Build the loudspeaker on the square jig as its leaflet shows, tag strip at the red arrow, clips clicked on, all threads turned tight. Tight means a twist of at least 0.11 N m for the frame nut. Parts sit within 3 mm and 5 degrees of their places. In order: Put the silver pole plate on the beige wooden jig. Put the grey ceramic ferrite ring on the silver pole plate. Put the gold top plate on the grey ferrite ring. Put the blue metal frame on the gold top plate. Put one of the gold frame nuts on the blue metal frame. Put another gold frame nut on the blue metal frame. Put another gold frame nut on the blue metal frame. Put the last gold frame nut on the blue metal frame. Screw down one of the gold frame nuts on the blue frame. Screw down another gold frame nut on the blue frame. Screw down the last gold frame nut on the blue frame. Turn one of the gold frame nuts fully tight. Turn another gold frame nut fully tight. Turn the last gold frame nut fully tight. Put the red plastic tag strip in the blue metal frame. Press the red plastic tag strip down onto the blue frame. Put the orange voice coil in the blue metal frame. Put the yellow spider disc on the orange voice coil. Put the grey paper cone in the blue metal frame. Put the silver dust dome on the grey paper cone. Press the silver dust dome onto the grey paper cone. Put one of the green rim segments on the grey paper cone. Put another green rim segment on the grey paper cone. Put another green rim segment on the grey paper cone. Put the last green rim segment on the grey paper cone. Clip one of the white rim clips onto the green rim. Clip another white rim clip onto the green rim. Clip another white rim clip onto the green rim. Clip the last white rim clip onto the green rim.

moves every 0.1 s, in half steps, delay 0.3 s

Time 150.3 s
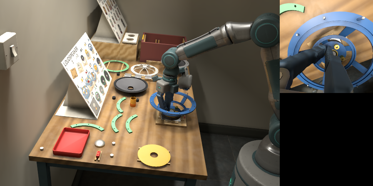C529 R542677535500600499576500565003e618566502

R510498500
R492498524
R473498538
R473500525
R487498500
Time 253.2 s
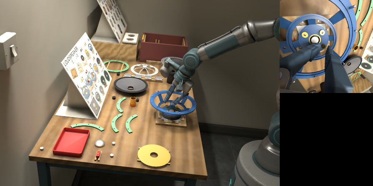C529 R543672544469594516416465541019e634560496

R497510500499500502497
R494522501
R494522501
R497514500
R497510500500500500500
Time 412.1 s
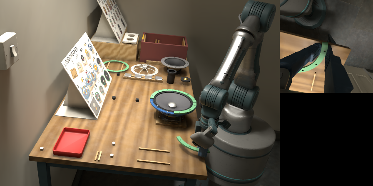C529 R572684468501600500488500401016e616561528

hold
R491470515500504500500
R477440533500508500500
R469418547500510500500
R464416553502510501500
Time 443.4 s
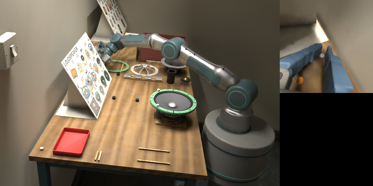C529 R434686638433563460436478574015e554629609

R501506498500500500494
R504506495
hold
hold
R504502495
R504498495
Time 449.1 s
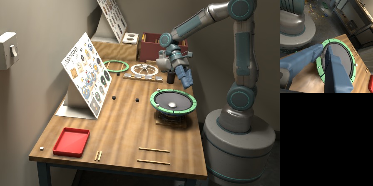C529 R567656551535562429426472439011e612560562

hold
hold
hold
R502500501
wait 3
R509500492
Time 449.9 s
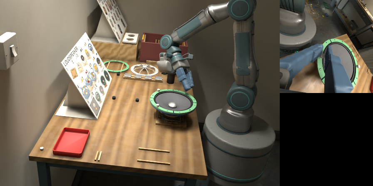C529 R568658551535562430427472438011e612560562

R515502487499500502500
R517504488
R511506493
R505508496
R502508497
hold
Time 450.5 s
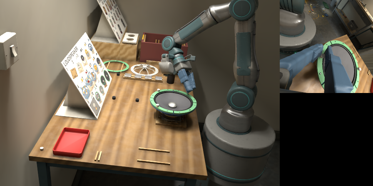C529 R570659549535562429427471438011e613560562

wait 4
R503502500
hold
R502500497
hold
hold
R500498500
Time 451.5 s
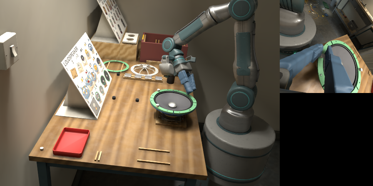C529 R570660549535562429427471438011e613560562

R500500500
hold
R500500500
R501500498
R501502498
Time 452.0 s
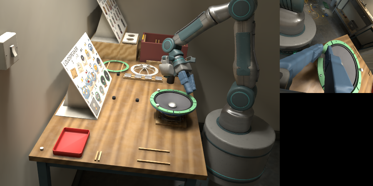C529 R570661549535562430427471438011e612560562

hold
R500502500
hold
R503500500
R503502500
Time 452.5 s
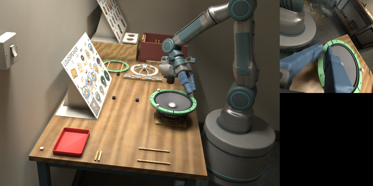C529 R570661549535562430427471438011e612560562

hold
R503504500
R503502500
R503502500498500499500
R501502498
R501500498
R501498498
hold
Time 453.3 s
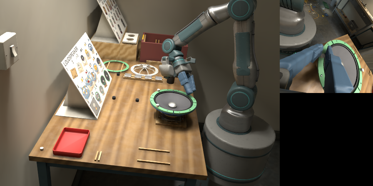C529 R570662549535561429427471439011e611560562

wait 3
R503502500
R503506500
R503508500502500501500
R503512500
hold
hold
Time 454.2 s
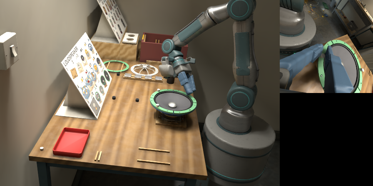C529 R570662549535561429427471439011e611560562

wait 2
R501502498
R501498498503502500510
R502496501502502501504
R502496501500500500500
R503496500
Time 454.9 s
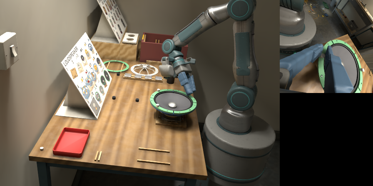C529 R570662549535561429426471439012e611560562

R503494500
R499490504
R494486511
R491480518
R491478521
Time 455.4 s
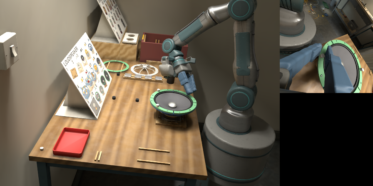C529 R570661549535562429426472439016e612560562

R495484513
hold
hold
hold
R479492484502480501511
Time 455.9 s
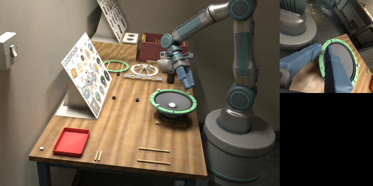C529 R568657553535562429426472439016e612560563

R455486470503456502500
R434486461507436508500
R424488458511426516500
R422492457513424528500
R424496458513426538500
R424500461513428545500
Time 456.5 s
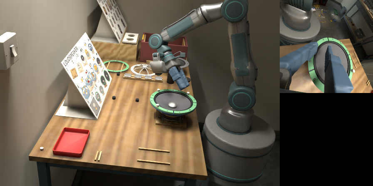C529 R559655548552565444448472419027e602562561

R421502464509430550500
R420504463502430550500
R416502458497426546500
R413500452493422538500
R411498448491420531500
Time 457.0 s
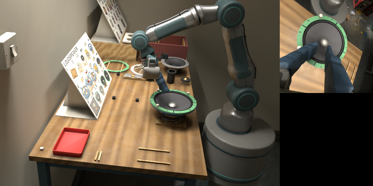C529 R537655536548588492522480404027e595565548

R411500448492416519500
R412498447494414511500
R413500445496414505500
R416498445498414503500
R416498445499412502500
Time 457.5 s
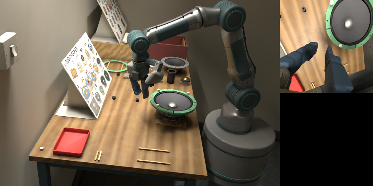C529 R513655523517598511585492447027e591567540

R415498446500412500500
R412498447504416501500
R409498447509422505500
R407496450517428508500
R404496453526434512500
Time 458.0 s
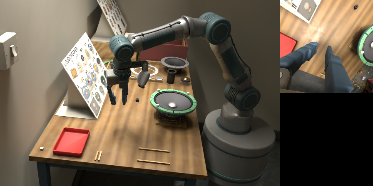C529 R490655507503598518596492526027e575578529

R402496457531444519500
R401494458535450527500
R398492458534454534500
R396494457530456536500
R398502456525456537500
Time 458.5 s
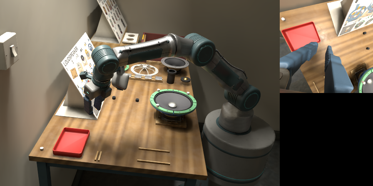C529 R464655492480593532562486577027e562596515

R400512455519456538500
R409532454511456531500
R419552457506454522500
R431570464502454514500
R443578469498458509500
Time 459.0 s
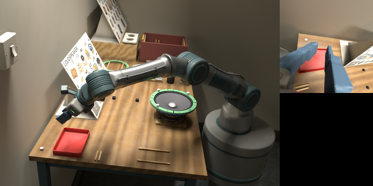C529 R437656479440571538532478592027e557610505

R454576472498462503500
R463566479497468500500
R479536491497482500500
R493510502499494502500
R501494506499498502500
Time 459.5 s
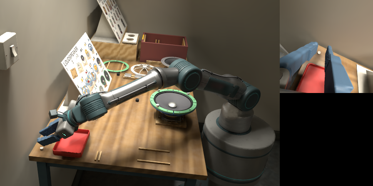C529 R419674468423563512497478597027e551619506

R504496505
hold
R502500504500500500488
R495512509
R492526514
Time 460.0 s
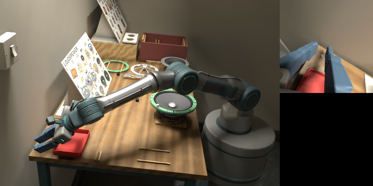C529 R416679466422563505489478597027e549621507

R494526511
R501516506
R504508505
R502506507
R502506507
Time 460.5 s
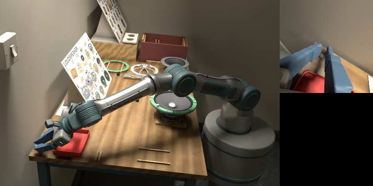C529 R414684468422563505489478597015e548624507

R504506505
R504508505
R503508502500500500494
hold
R503508500501500498494
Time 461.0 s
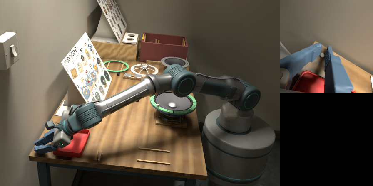C529 R414686469422562505489479597015e548624508

R501508498
R501506498
R503502500498500499497
R504498501
R510490500
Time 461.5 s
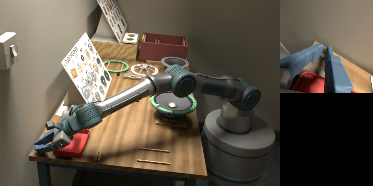C529 R414686469422562505489479597011e547625508

R518480499
R523472500
R522476502
R514486501
hold
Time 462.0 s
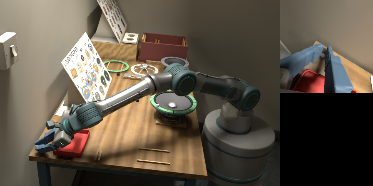C529 R415684468422563505489479597011e549622508

hold
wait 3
R504494501
hold
R504494501
hold
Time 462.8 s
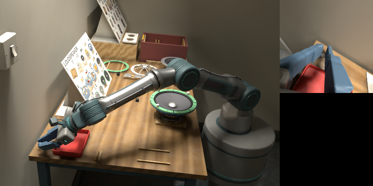C529 R418682468422563505489479597011e550618508

R503496502
hold
R511480506502504501500
R527452511502512501500
R542424515500520500500
R551410519501526498500
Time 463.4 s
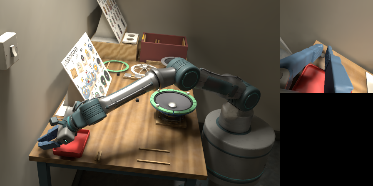C529 R418681469422563505489479597011e551617508

R560412527501532498500
R575422531503538500500
R589438536503544500500
R599460539503550500500
R605480544503554500500
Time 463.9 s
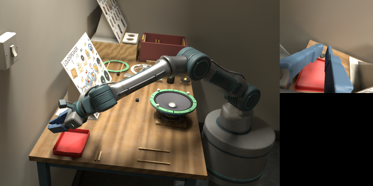C529 R430661473425563522511479597011e558605507

R611492543501556498500
R612496545502558497500
R614496543502558497500
R613498540502556497500
R613496540502556497500
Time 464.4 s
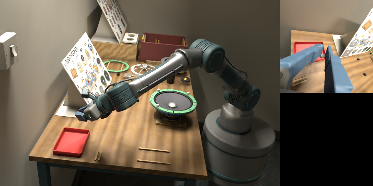C529 R457654484443562554553478582011e569595505

R613498540502558497500
R614498539502558497500
R614496539502558497500
R616496537501558496500
R616498537501556496500
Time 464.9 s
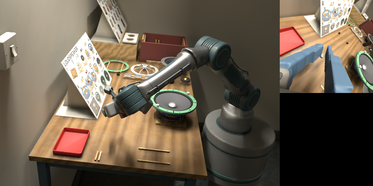C529 R487654494478562575586476545011e573592503

R614498536500556497500
R615498534500558497500
R614496533500558497500
R613496530500558497500
R613496530498556496500
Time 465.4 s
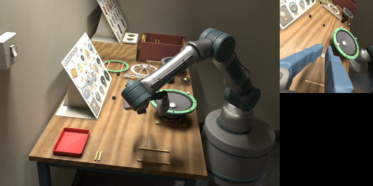C529 R517654504518562576597475498011e577586508

R612498532498556496500
R613498530500558497500
R606498527500556497500
R597500525497550498500
R576506519497538498500
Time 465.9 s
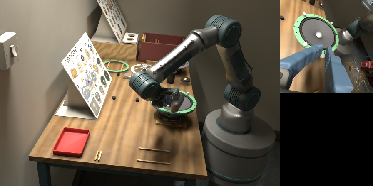C529 R546654512554562557583473451011e584576520

R549514515498522499500
R522516507500510500500
R510508503
hold
hold
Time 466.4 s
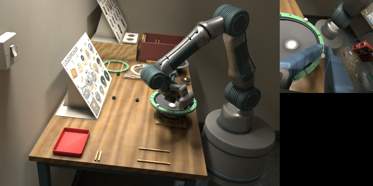C529 R566657518570562536562472427011e592568531

hold
hold
R502498501
hold
R502500501
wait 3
R512498507
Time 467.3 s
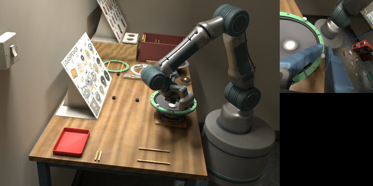C529 R566658518571562535561472426011e592568531

R520502510497502500500
R521504509
R515508507
R508508503
R503506502
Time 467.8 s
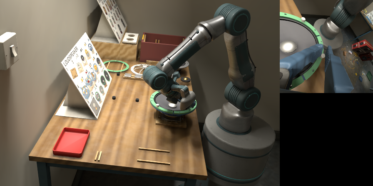C529 R568658519571562534561471426011e594567532

R503504502
R504500501
hold
hold
R502504501
